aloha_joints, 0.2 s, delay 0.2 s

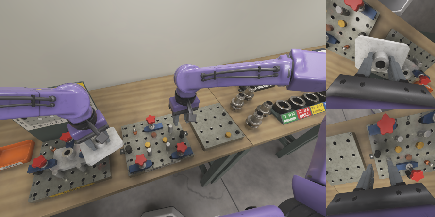R joints 129 38 53 113 -42 -83 77, 451 -143 117, 0 0 -100, -14 99 0, 38. L joints 155 28 30 125 -28 -64 96, 399 163 132, 0 0 -100, -47 88 0, 40. Torso joints 700. Base. Camera 127 -13 588, 64 -11 -76, -17 -99 0
[2.708, 0.487, 0.525, 2.180, -0.490, -1.117, 1.677, 0.42, 2.247, 0.672, 0.923, 1.975, -0.731, -1.446, 1.335, 0.40, 0.700, 0.000, 0.000, 0.000]

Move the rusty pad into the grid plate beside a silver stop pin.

[2.714, 0.489, 0.527, 2.181, -0.484, -1.123, 1.678, 0.31, 2.157, 0.417, 0.991, 1.823, -0.703, -1.382, 1.406, 0.40, 0.700, 0.000, 0.000, 0.000]
